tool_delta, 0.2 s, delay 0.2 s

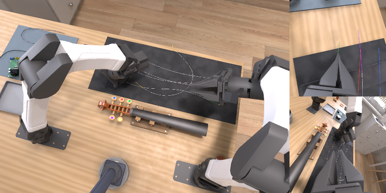R 142 553 218, -86 42 28, -7 -65 76, 16. L -183 744 392, -44 83 34, 61 0 79, 0. Camera 758, 0 94 33, 100 0 0

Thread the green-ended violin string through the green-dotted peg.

R500500500500500500500 L501493481500489489500
